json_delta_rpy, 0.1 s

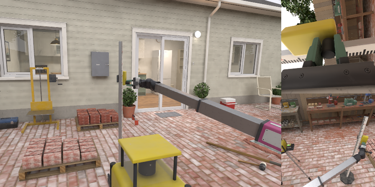R 526 -1280 1159, 85 -52 -1, 0 1 -100, 26. Camera 1034 312 1335, -36 -92 -16, -93 36 2

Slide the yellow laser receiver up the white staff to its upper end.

{"arm": {"position": {"x": 0.1, "y": 0.0, "z": 23.7}, "grip": 0.21}}
